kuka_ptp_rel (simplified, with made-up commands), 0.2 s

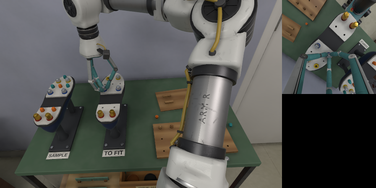R joints 152 22 -117 84 -51 87 131, 592 -17 177, 0 0 -100, -19 98 0, 10, tips 0 -12 199, 10 5 199, -9 6 199. Torso joints 127. Base. Camera 87 -177 590, 74 3 -67, -2 -100 -6

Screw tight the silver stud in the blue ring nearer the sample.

PTP_REL {A1 -0.26, A2 0.20, A3 0.43, A4 0.11, A5 -0.29, A6 0.17, A7 2.13}
GRIP(20.1)
SET_index({index_x 0.3, index_y 1.1, index_z 0.0})
SET_middle({middle_x -1.9, middle_y -1.2, middle_z 0.7})
